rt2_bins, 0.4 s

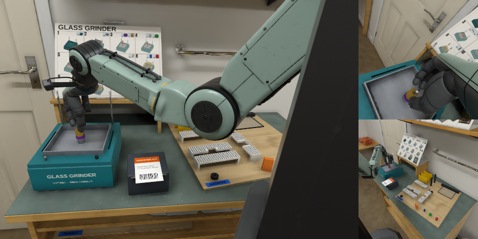R 160 685 158, 0 1 -100, 45 89 1, 29, tips 20 32 149, 31 80 150, 9 81 149, -13 49 79. Base. Camera -291 122 509, 81 38 -44, 44 -90 5

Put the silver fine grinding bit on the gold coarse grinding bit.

0 128 128 148 127 128 128 190 128 128 128 128 128 128 128 128 128 128 128 129 128 128 128
